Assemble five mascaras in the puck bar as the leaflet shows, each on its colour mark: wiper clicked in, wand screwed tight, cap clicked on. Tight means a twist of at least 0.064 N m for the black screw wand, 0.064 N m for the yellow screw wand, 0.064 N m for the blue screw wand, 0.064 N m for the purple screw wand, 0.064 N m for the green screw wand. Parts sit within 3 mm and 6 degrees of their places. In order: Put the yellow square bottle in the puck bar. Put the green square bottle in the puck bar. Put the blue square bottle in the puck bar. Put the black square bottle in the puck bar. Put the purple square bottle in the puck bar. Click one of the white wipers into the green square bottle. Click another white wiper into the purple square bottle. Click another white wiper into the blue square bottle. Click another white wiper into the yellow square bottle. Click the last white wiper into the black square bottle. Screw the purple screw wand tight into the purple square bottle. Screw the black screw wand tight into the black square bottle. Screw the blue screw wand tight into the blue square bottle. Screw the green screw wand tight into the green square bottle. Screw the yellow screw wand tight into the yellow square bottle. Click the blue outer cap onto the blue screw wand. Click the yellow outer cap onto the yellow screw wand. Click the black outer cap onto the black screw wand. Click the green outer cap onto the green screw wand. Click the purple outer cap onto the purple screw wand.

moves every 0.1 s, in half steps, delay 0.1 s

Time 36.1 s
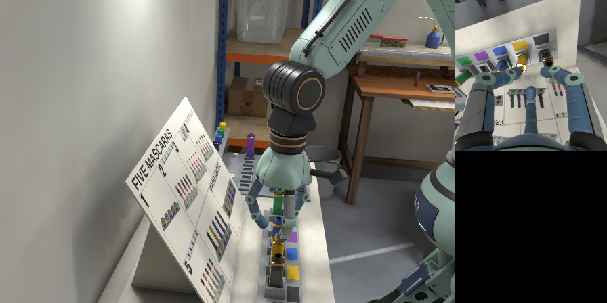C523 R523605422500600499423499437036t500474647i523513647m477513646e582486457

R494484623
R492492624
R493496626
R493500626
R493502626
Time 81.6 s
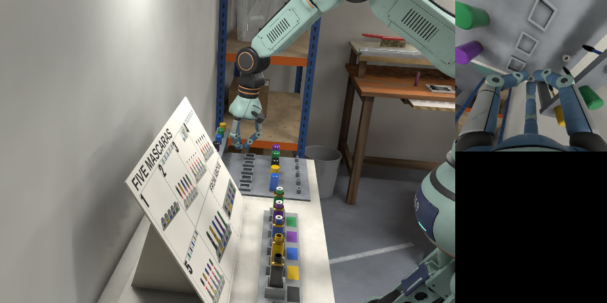C523 R510624548492600501401492510011t500486646i512506646m488506646e572504513

R512464395500482497500
R513468379500474497500
R515474375499472498500
R515478372499470498500
R515480372499466498500
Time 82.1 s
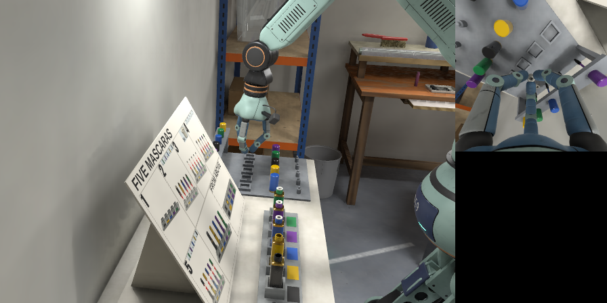C523 R514616517493600500401493488011t500486646i512506646m488506646e577491496

R514482373499464498500
R514482373499464498500
R515484375499464498500
R515486372499464498500
R514488373499464498500
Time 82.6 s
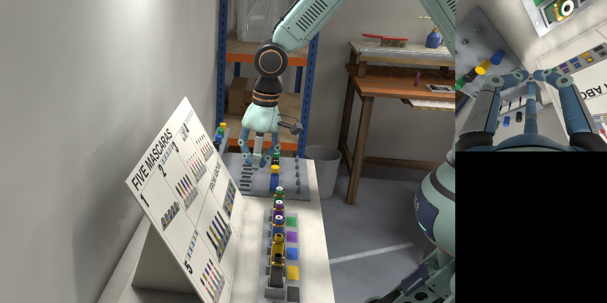C523 R517611482494600498411494456011t500486646i512506646m488506646e581485481

R514490371499464498500i499499499
R514490371499466498500t500502499
R515490372499466498500
R515492372499468498500i499500500
R514494373497472500500
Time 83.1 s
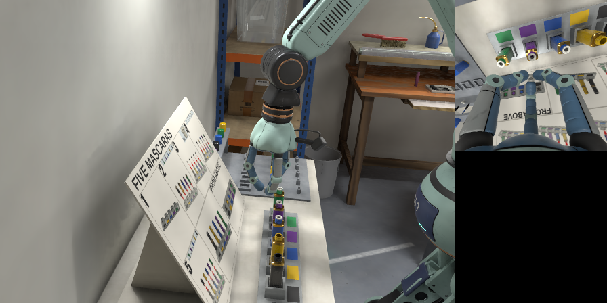C523 R521608447496600497429495430011t500487646i512506646m488506646e583484467

R515498378497476500500
R513500392497480500500i498499499
R509506417497486500500
R505508448
R503506478
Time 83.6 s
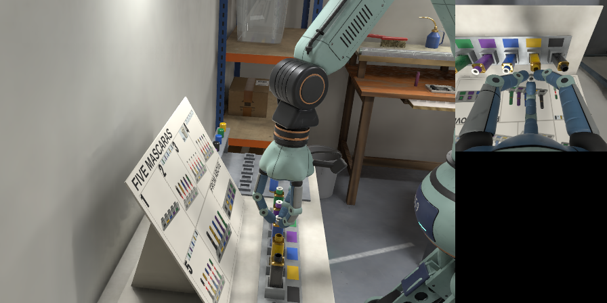C523 R524609422496600496441494420011t500487646i512506646m488506646e582487456

R501502494
hold
hold
R498508501m502500499
R498514501500498500500
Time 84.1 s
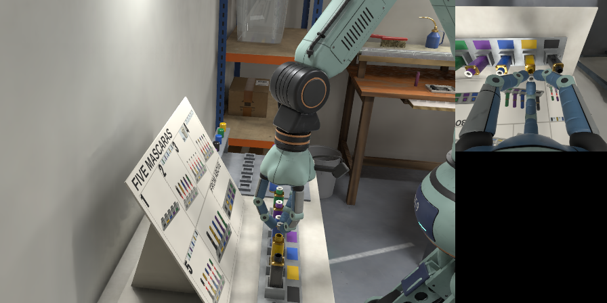C523 R524610421496600495441494420011t500487646i512506646m489507646e582487456

R498514501
R500512500500500500500
R500510500m501499499
R500508500
R500508500
